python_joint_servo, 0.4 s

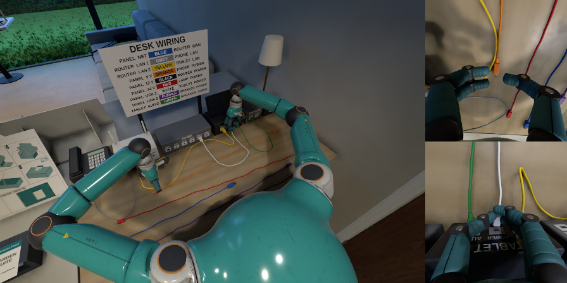R joints 102 67 -58 74 95 -98 -62, 603 -285 39, -7 11 -99, -6 99 11, 0, tips 0 -7 143, 12 3 143, -12 13 147. L joints 105 75 -62 117 97 -94 70, 465 196 50, 0 -1 -100, -100 -3 0, 20, tips 0 19 129, 12 -18 130, -12 -18 131. Torso joints 337. Base. Camera -26 190 754, 61 -33 -72, -50 -87 -1
right.servo_j([1.787, 1.165, -1.006, 1.296, 1.652, -1.714, -1.082])
right.gripper.move(0.000)
right.move_thumb(0.000, -0.007, 0.143)
right.move_index(0.012, 0.003, 0.143)
right.move_middle(-0.012, 0.013, 0.147)
left.servo_j([1.838, 1.303, -1.074, 2.051, 1.689, -1.638, 1.218])
left.gripper.move(0.020)
left.move_thumb(0.000, 0.019, 0.129)
left.move_index(0.012, -0.018, 0.130)
left.move_middle(-0.012, -0.018, 0.131)
torso.move(0.337)
base.move(0.000, 0.000, 0.000)

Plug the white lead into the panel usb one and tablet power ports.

right.servo_j([1.782, 1.175, -1.002, 1.316, 1.656, -1.713, -1.072])
right.move_thumb(0.000, 0.013, 0.132)
right.move_index(0.012, -0.011, 0.136)
right.move_middle(-0.012, -0.017, 0.130)
left.gripper.move(0.021)
left.move_thumb(0.000, 0.019, 0.130)
left.move_index(0.012, -0.018, 0.131)
